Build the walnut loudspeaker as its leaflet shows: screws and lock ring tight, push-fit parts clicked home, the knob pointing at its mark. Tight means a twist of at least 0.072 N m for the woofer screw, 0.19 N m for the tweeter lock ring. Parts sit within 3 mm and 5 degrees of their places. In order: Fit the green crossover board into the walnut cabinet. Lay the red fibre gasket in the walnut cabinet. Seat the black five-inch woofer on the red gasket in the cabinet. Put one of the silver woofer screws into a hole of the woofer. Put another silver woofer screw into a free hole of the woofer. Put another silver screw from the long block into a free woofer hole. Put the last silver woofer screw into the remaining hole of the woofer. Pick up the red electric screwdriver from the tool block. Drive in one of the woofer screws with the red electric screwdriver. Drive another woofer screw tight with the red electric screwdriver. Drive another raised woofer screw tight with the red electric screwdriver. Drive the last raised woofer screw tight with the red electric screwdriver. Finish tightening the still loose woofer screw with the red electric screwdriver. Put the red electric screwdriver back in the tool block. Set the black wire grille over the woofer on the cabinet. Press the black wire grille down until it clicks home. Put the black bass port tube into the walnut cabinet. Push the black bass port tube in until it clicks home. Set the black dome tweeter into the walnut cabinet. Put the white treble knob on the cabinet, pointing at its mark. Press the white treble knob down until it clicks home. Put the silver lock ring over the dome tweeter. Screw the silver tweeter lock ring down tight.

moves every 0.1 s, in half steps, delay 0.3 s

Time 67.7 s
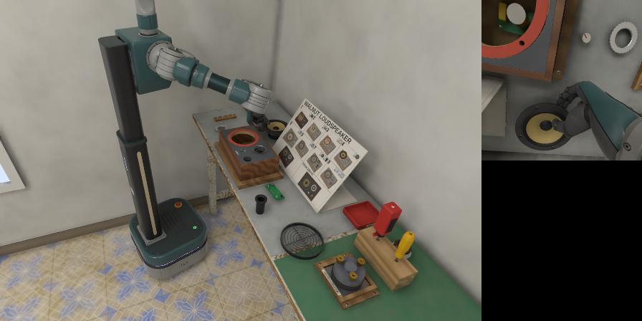C537 R539708593582557493443582506030t515524625i524570625m506569625r490540566l478539560e521635523

Rt500506500i500496500m500495500
Ri500496500m500495500
Rt500505500i500496500m500495500
Rt500505500i500496500m500495500
Rt500505500i500496500m500495500
Rt500505500i500496500m500495500
Rt500505500i500495500m500495500
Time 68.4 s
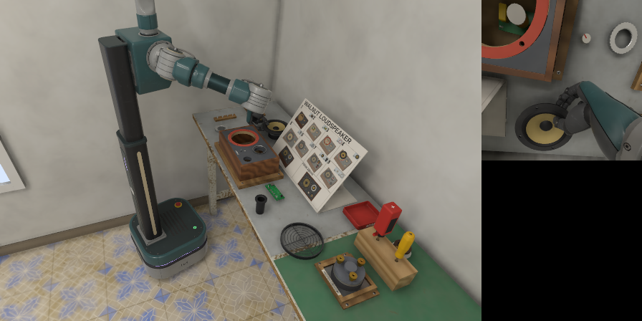C537 R539708593582557493443582506020t515530625i524565625m506564625r490540566l478539560e521635523

Rt500505500i500495500m500495500
Rt500505500i500495500m500495500
Rt500500499i500495500m500497500
Ri500495500m500500499
Rt500505499i500499500m500498499
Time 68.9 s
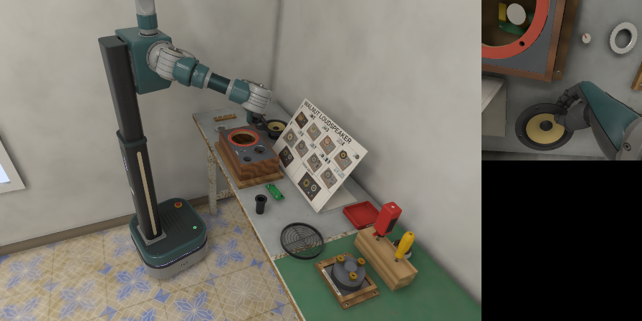C537 R539708593582557493443582506006t515536625i524559625m506556626r490540566l478539560e521635523

Rt502523492i498492496m499490495r500500498l501500499
Rt505539481i496484492m498481490r500500497l501500497
Rt508548469i494477487m498476484
Rt507546470i495478488r500500497
Rm497475484r500500497l500500498
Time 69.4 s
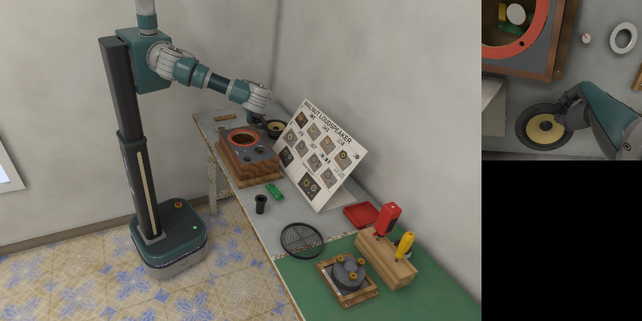C537 R539708593582557493444582506002t515538625i524555626m506555626r490540566l479539560e521635523

Rl500500498
Rt508544471r500500497l500500498
Ri496478488r500500497l501501498
hold
R501496502499500503500r500501497l500501498
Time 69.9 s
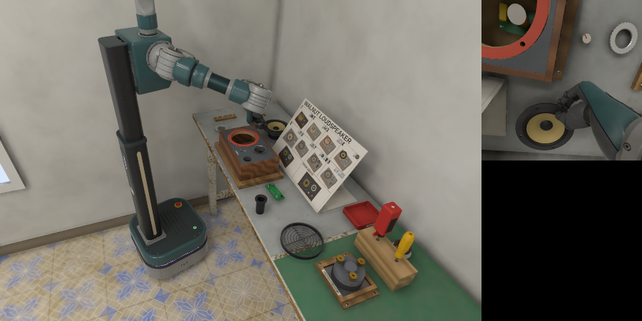C537 R539708592582557493444582506000t514541624i523554625m506555626r490540561l479540556e521635523

R504490501500500506500e504486499
R511482500500500511500
R515478499500500513500t508543472m498474483r499501499l500501498
R518474498501500515500
R522474496502500516500
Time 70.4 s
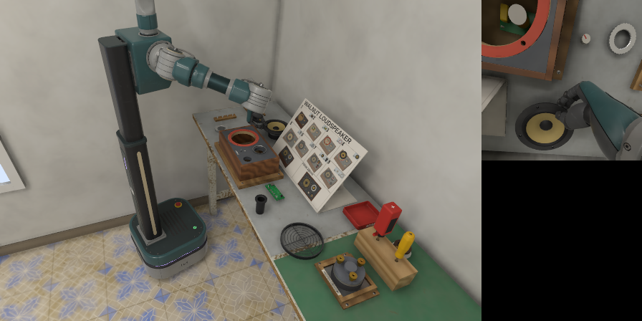C537 R540707593581558493442581505000t515542624i523555625m506555626r490541558l479541553e521634523

R527472499502500516500r500501499
R531472497502502516500
R534472499502502516500
R533476497500500519500
R535476496500500519500
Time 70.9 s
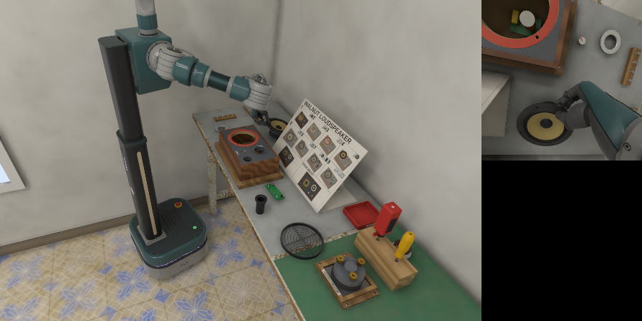C537 R544702592572569494432573506000t515542623i523554625m506556626r490542557l478542551e522629521

R535478496502500518500t507541473i495477488m498473481r500501500
R534482499502502516500
R531484497502500516500
R531486497499500515500
R531490497500500513500
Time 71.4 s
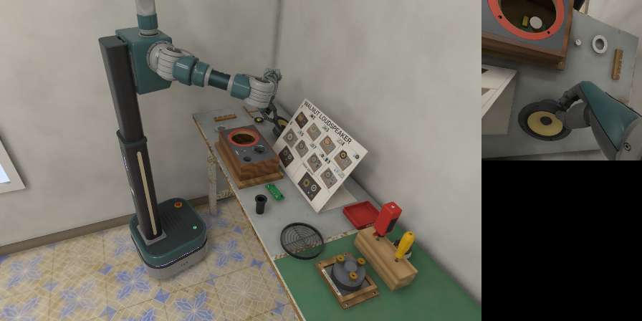C537 R552697592559580495420560507000t515543623i523554625m506556626r490543556l478542551e522627521

R525494498500500511500
R522496496501500510500
R516492498500500506500
R508482499499502503500
R500470500498502501500
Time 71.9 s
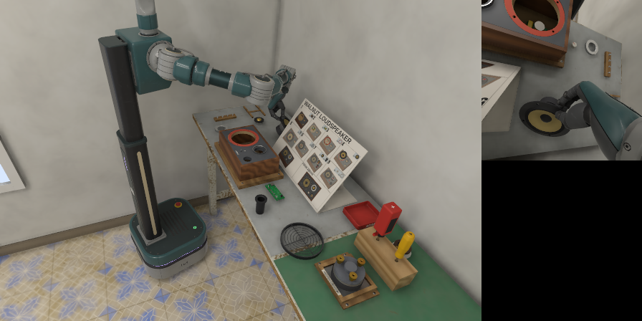C537 R560695591547588496412547508000t515542624i524553625m506555626r490543556l478542551e523626525

R496460501499500503500m498476485
R494456502
R496458501501500502500
R496464501
Re501490502
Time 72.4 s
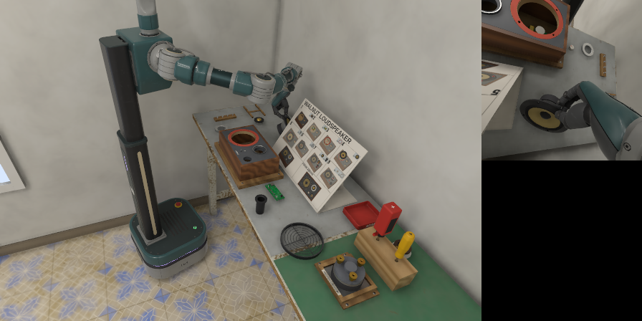C537 R562691591542591496410542508000t516542624i524554625m506553624r490543556l478542551e524625526

hold
hold
hold
hold
hold
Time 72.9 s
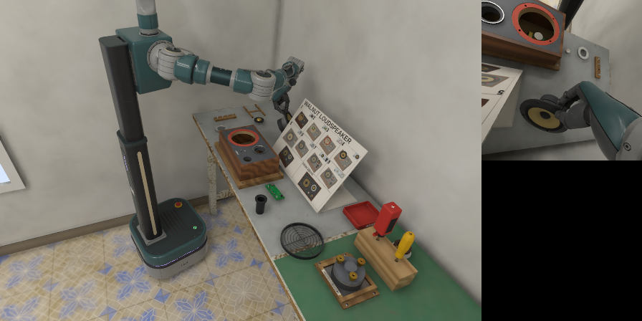C537 R562685591541591497409541509000t516542624i524554625m506553625r490543556l478542551e524623526

hold
hold
R496494499
hold
R496492499t505542473
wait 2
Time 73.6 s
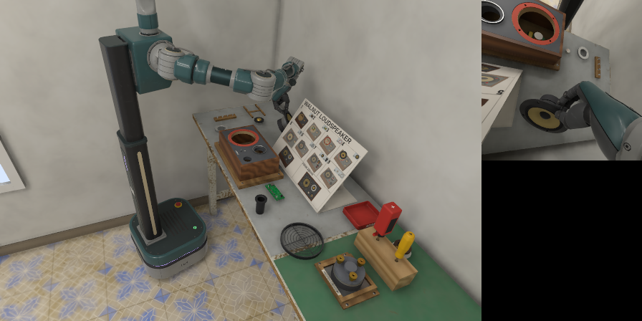C537 R562685591541591497409541509000t516542624i524554625m506553625r490543556l478542551e524623526

hold
R493476498499506498500
R488454496499512498500
R485432493499518498500
R484422491499522498500
R483416489499526498500e500468483
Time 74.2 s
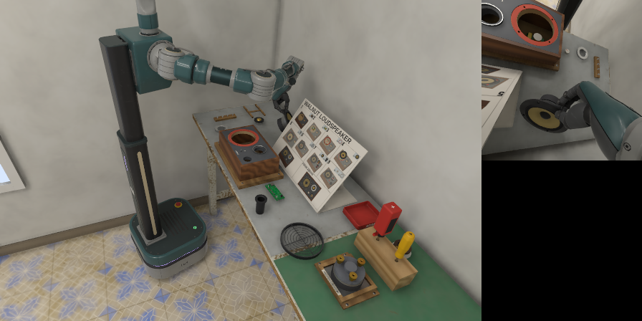C537 R562683590541591496410541511000t516542624i524554625m506553625r490543556l478542551e524622525

R480416490497526499500t504542474i495478487e498466482
R473420484498528501500e496470476
R467424480500530500500e496472470
R459434468499532498500
R451446462499532498500
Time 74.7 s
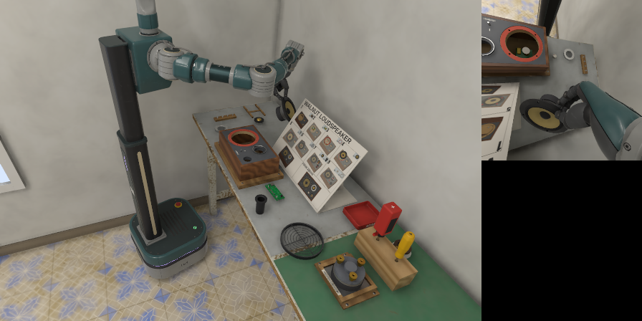C537 R558664587540591487414542529000t516542624i523554625m506553625r490543556l478542551e524615520

R442460457500530500500t504542473i496477487m498480487
R436476453500530500500
R434486451498528501500
R436492451498526501500
R436494451500524500500e465496432
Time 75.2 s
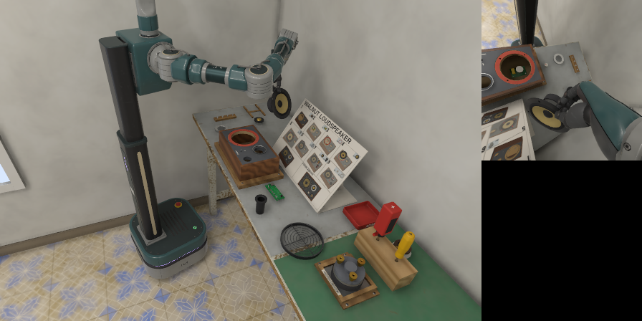C537 R547652578535591477425542551000t516541624i523554625m506551624r490543556l478542551e520611509

R436496451500524500500e461494433
R433498449500524500500
R436506451500524500500
R438512452500526500500t503543472
R442522455500528500500
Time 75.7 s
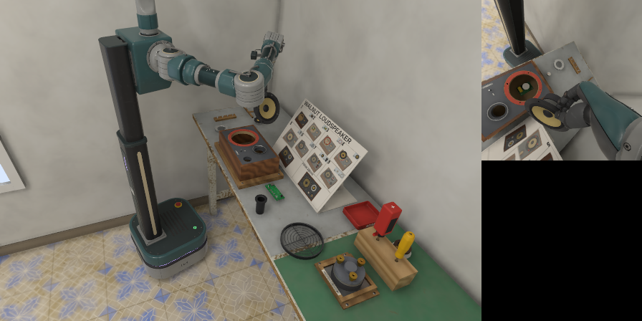C537 R531651565529591470438542566000t516541624i523554625m506552624r490543556l478542551e512610492

R451538462498530501500
R460550472498530501500
R470550481500526500500
R478540487500518500500
R487522492500510500500
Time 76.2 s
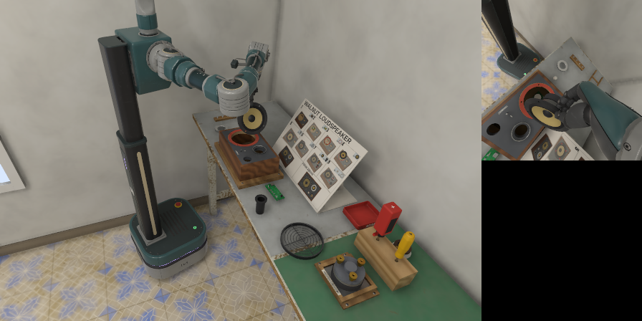C537 R517658553521591464456542579000t516541624i523554625m506552624r490543556l478542551e500610477

hold
Rt502542472m498481488
hold
R496494501
hold
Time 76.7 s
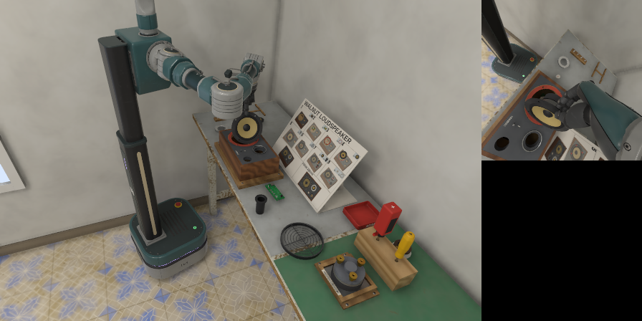C537 R514666550517591462465542584000t516541624i523554625m506552624r490543556l478542551e495611473

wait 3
R494496494499502498500
R493498487497504499500
R491498482497506499500
R492498484
R492496490499502498500
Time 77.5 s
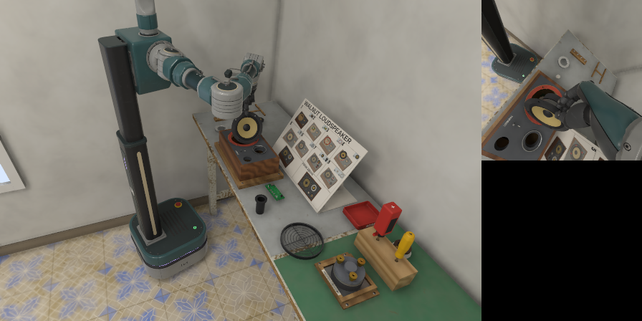C537 R514666550517591462466542584000t516541624i523554625m506552624r490543556l478542551e495611472

R495496498499502498500
hold
hold
hold
hold
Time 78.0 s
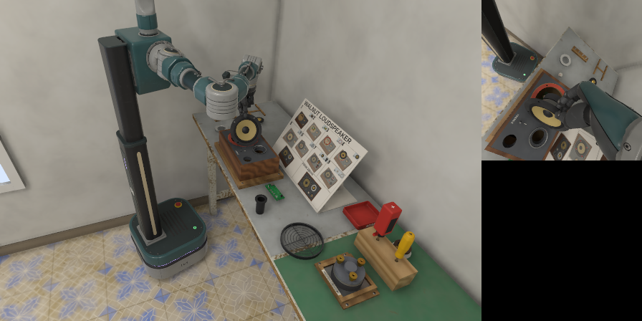C537 R512667546516590460469543585000t516541624i523554625m506552624r490543556l478542551e491610470

R496498506497500499500
R495502510497502497500t501542473m498482489
R495506515495502498500
R493506517493500498500
R490506520492500496500
R491508522490500497500
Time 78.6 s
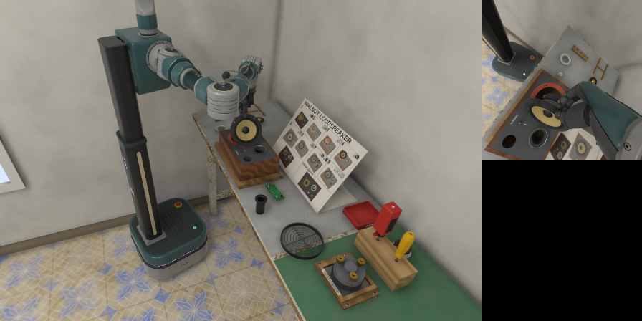C537 R512667547517590459470544585000t515541624i523554625m506552624r490543556l478542551e493610471

R490510525490500497500
R490514527490500497500
R490516527489500498500
R490518527489500498500
R490520527486500496500
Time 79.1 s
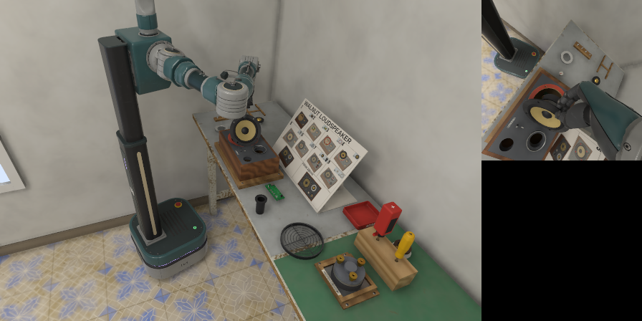C537 R512670552518586453471550581000t515542624i523554624m507552624r490543556l478542551e500612477

R490524527488500496500e533510544
R490526525488500496500e530510542
R491526522489500498500e526510537
R490526520487500498500m497479487
R494526519489500498500
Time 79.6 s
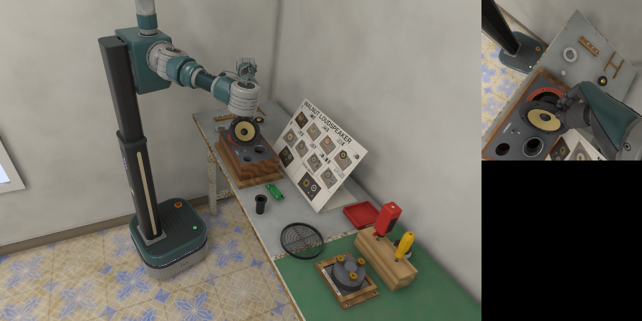C537 R510676558520580444472560575000t515542624i523554624m507553625r490543556l478542551e509616488

R493528517489500498500
R493526515490500497500
R492524513490500497500
R493522511490500497500t502540475m497477486
R494520508491500499500
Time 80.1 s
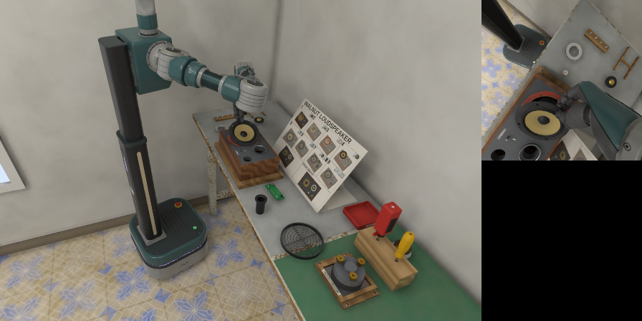C537 R509684562522573435474568568000t514543623i523554625m507554626r490543556l478542551e516620499

R496516508
R496508506497500499500
hold
R496498501
hold
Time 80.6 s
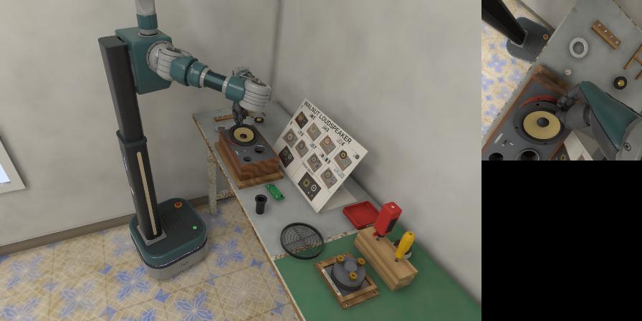C537 R509689564523567429475574562000t514543623i523555625m506554626r490543556l478542551e518624506

hold
R494502502496498495500t502539476i495475486m498476484
R494508500492498490500
R494508500492498490500
hold
hold
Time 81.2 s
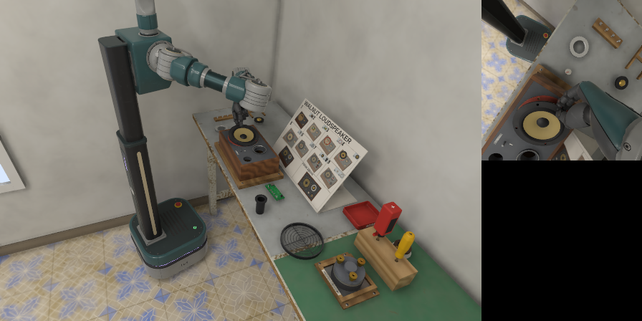C537 R509690564525565428477576561000t514543623i523555625m506555626r490543556l478542551e519624507

hold
R497496499503500501500t500521490i498487494m499487493
R497494499t500499500i500499500m500499500
R497492499i500501500m500501500
R497490499t500498500i499501500m501501500
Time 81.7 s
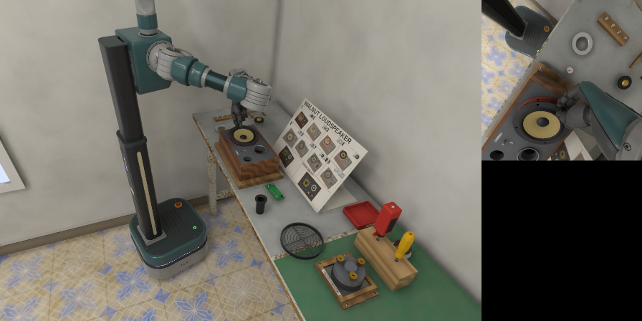C537 R508691564528561426479579558000t514543623i523555625m506555626r490543556l478542551e520625510

Rt499498500i499501499m500501499
Rt500497500i499500499m500500499
Rt500491501i499505499m500505498r500498503l500499503
Rt501491501i500506499m500504497r500499503
Ri500505499r500498506l501498506
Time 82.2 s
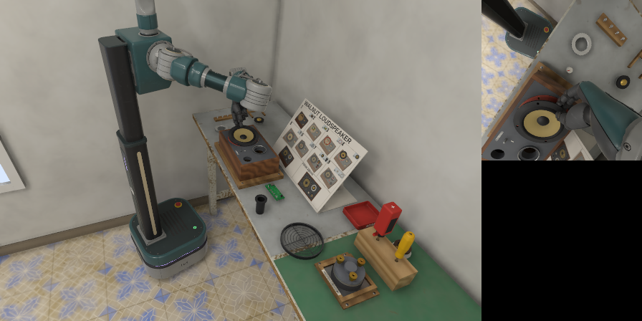C537 R509690564528562427479578559003t514541623i524560626m506560628r490543556l478542551e519625509

R496498506m500499497l500499504
R493498515l500500503
R492498524i500499500m500498498r500500502l500500502
R490498527i500497501m500497499r500500502
R492496524r500500502
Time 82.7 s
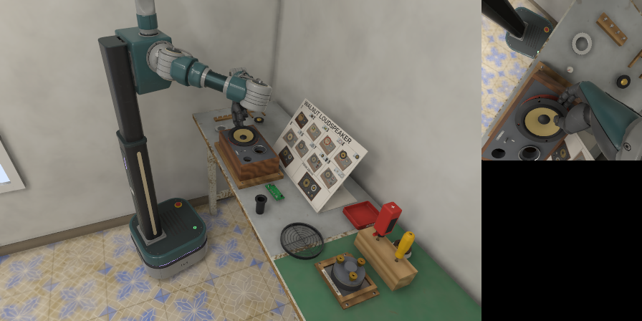C537 R509690563528562427479578559019t515532624i524568625m506565625r490541562l479540556e519625509

R492492520i500496500m500498501r500500502l500500501
R493482517m500500501
R494464513i500498500m500500501
R497448503r500499501l501499501
R502434487i500499500e499464479
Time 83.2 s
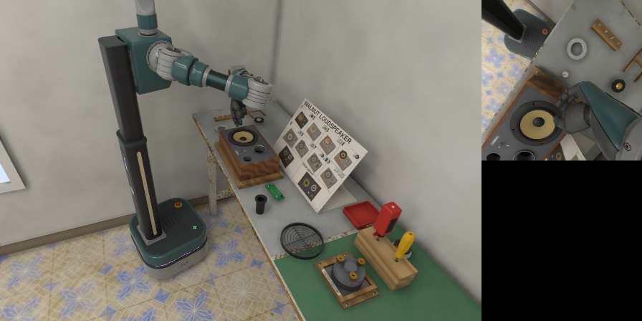C537 R507689569528562427479578559017t515532624i524565626m506562624r490541565l478540558e521626515

R502434476
R503442478
R501460485
R500480494
hold
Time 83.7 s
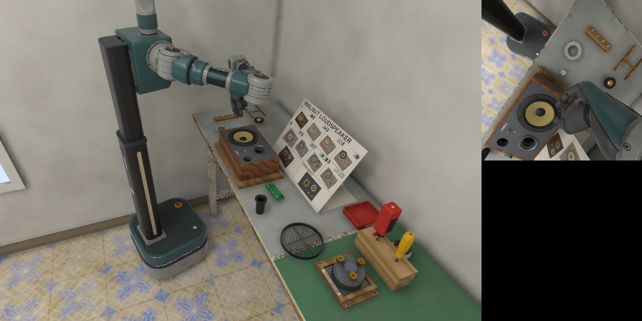C537 R507677568528563427479578559016t515532624i524562625m506562625r490540566l479539560e521619513

hold
hold
hold
hold
hold
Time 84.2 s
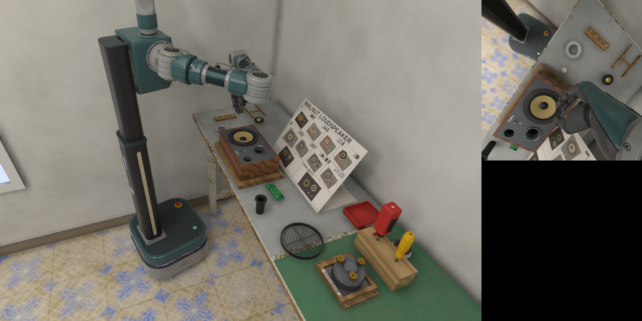C537 R508672566528562427479578559016t515532624i524562625m506562625r490540566l479539560e521617510

Rt500499500i500502500
Rt500491502i500511503m499493494
Rt500476503i498527503m499482478
Rt500464500i496536500m500480460
Rt500465497i493531496m501489459
Ri494518495m501498475
Ri495508497m501500490
Rm500501496
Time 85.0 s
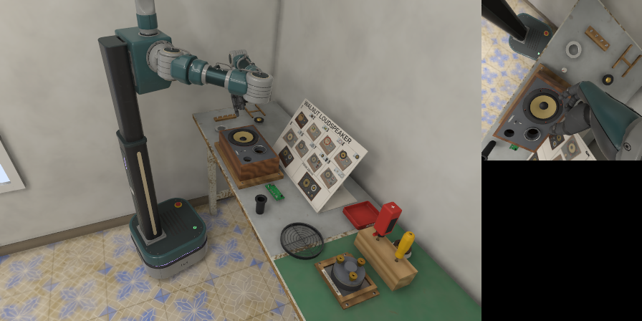C537 R508672566528562427479578559048t515504627i521593628m505542594r490540566l479539560e521617510

Rm500501496
R497502499503500501500t500508501i499495501
R498512494515500505500t500513501i500489501
R496522489527498511500t500515500i500488501
R497528484533498514500t500512495
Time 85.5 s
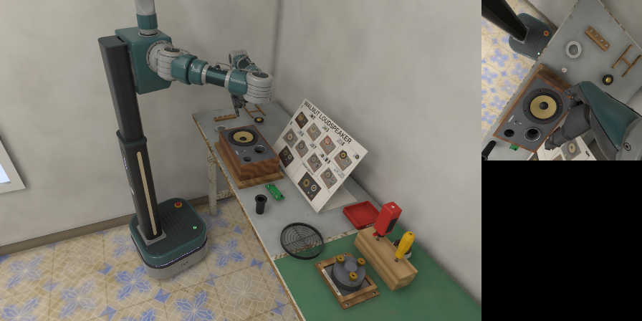C537 R508672566528562427479578559071t515488623i515604624m506543575r490540566l479539560e521617510

R497530486534498513500t500511488i500492491
R498530488534500513500t501511484i500490486
R498530488534500513500t501507488i501489483
R498530488534498513500t500506493i500497492
R498532488535498515500t500503497i501497495
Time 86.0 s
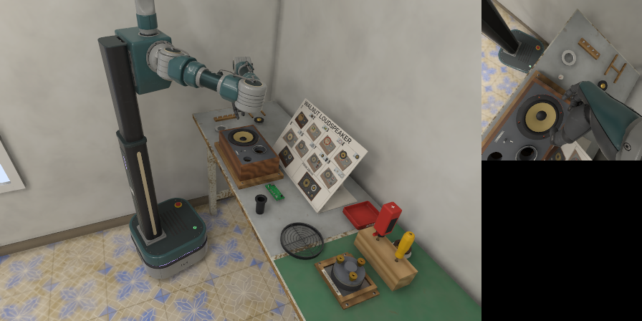C537 R508678564522580445471560575040t515510617i515586622m506544574r490540566l479539560e514618496

R497532486535498515500t500504500i500497500r500500499
R497532486534500513500t500501499i500500499r500501500
R499532485534500513500t500503499i500498499
R500528487530500513500t501511497i502490496m500500498r500501498l500501498
R500516494519500506500t502517495i503483493m500500497r500500497l501500497
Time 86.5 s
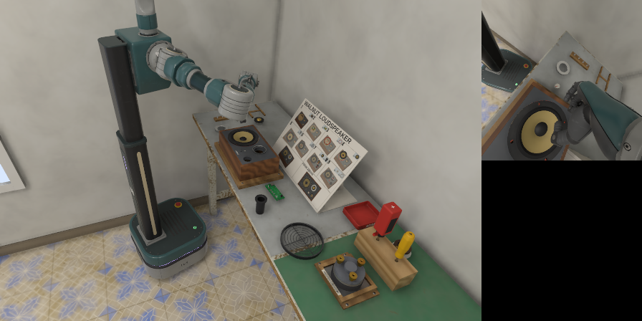C537 R507687562511595471464531588027t516518607i516577609m506544574r490540566l479539560e502616479

Rt500496500i500502500m500500501r500499500l500500501
R496500501r500500502l500500502
Rm500500502r500500502l500500502
hold
Rt500499500
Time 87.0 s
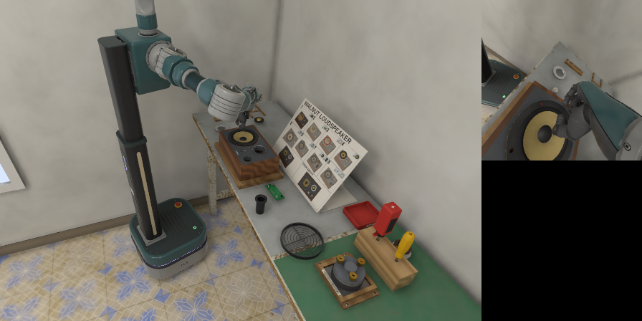C537 R507692560505599488463513592015t517526605i517569606m506543573r490540565l479539558e495613472

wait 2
R503510503
R510520503
R507526502
R502524499
R497516497
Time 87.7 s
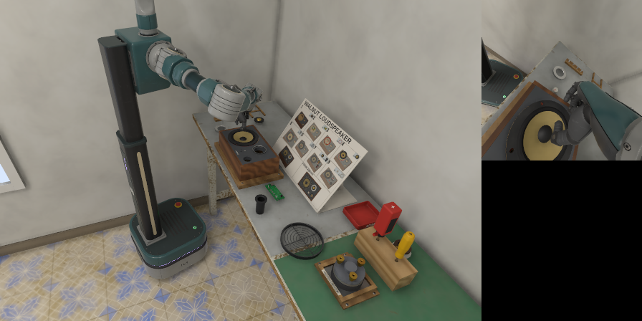C537 R508692560505599488463513592027t516518606i516577607m506543574r490540566l479539560e495614473

R494506494
R491500493
R490498491
R490498489i500499500
R492500488
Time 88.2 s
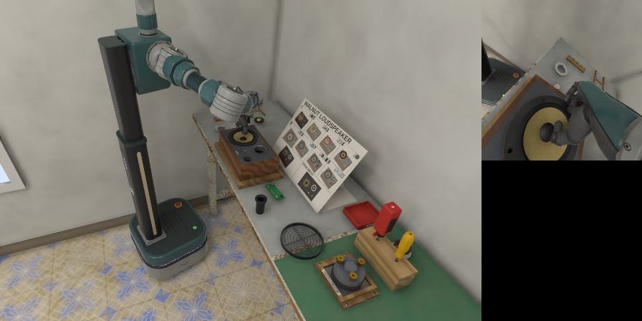C537 R509697560505599488463513592027t516518606i516577607m506543574r490540566l479539560e496615474

hold
R496500495i501496499
R494496502i501494499
R494492506
R495484510i501494499
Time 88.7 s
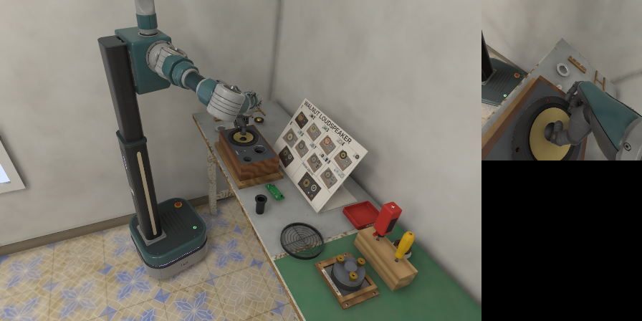C537 R508697558505599488463513592029t516518606i516580608m506543574r490540566l479539560e494614472

R498478513i500498500
Ri500501500
R498492507i500502500
hold
hold
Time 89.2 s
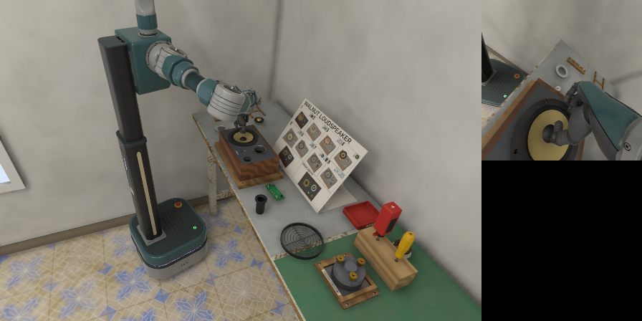C537 R507695559505599488463513592026t516518606i517574607m506543574r490540566l479539560e495614472

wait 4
R498502501
hold
R496500501
hold
hold
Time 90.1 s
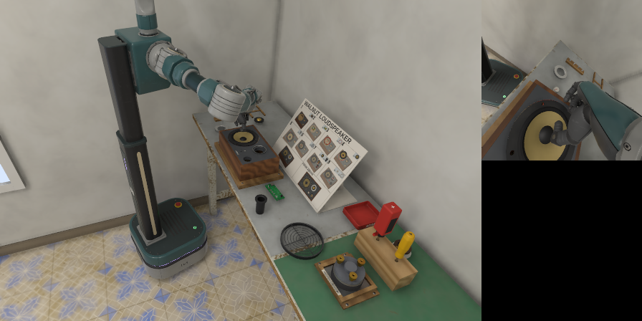C537 R507694560505599488463513592027t516518606i517576607m506543574r490540566l479539560e495614473

R504500482503500501500
R510502462508500504500
R515504440512500504500
R519504428515500505500
R519504423515500505500
R521504429515500505500e458484472
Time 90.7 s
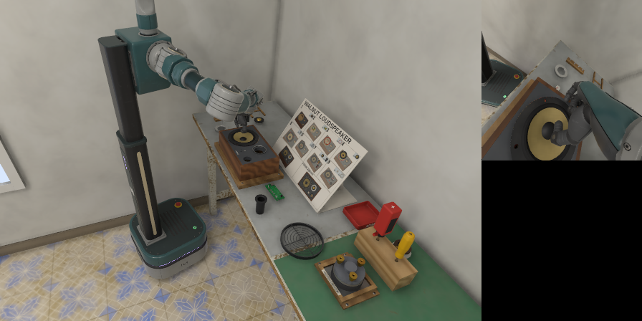C537 R508694557504599490463510592027t516518606i517576607m506543574r490540566l479539560e493612471

R516508443512500504500
R511510460508500504500
R503516480
R501516496
R500512506500500500500
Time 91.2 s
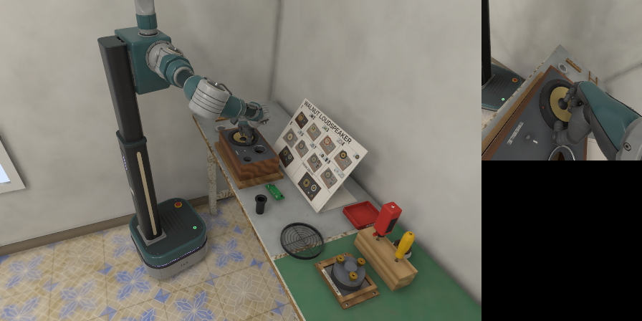C537 R513696540499600503463497593027t516518606i517576607m506543574r490540566l479539560e482607464

R503504509
R506502511i499501501
R507502514
R507502514i499502501
R505502515t499500500
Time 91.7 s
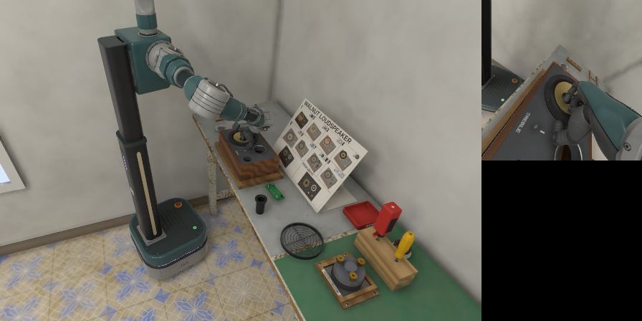C537 R514698538498600504463495593027t516518606i517575607m506543574r490540566l479539560e483607464

Ri499502502
R501502508
R503496503t497501500
R503490501
R498484511497500499500
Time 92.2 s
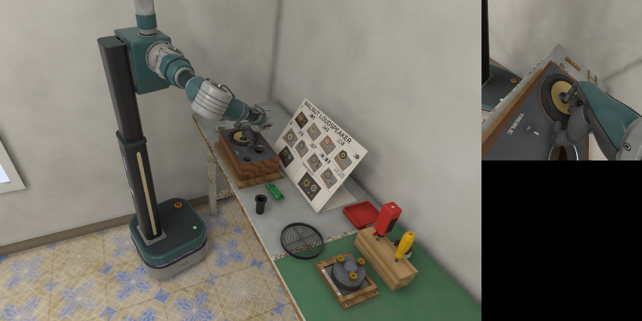C537 R516698539498600504463495593028t518516607i516576607m506543574r490540566l479539560e484608465

R487482528492500496500t499501499i500500499
R475486549488500496500t501500500i500499499
R468490565485500495500t501500500
R466494572485500495500
R467496569487500492500
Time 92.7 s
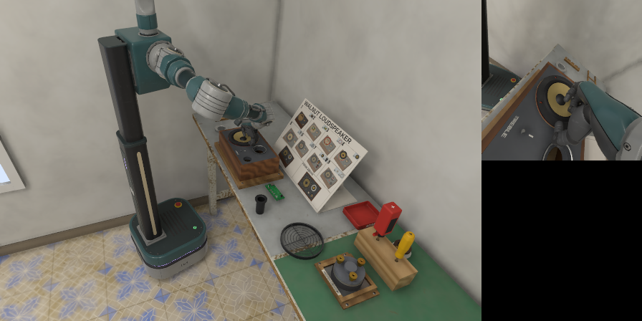C537 R516696542499600502463497593028t515517607i516577609m506543574r490540566l479539560e485608465

R471496557489500493500
R477496544492500494500
R485496524495500498500
hold
R496498501
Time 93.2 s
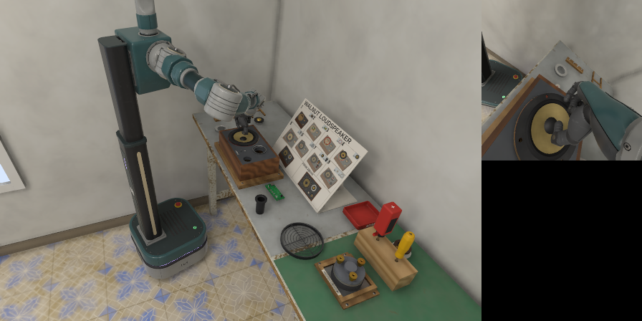C537 R509694557504599490463510592028t516517607i516576608m506543574r490540566l479539560e493612471

hold
hold
R506506504
R511512507
R508516506
R502514499
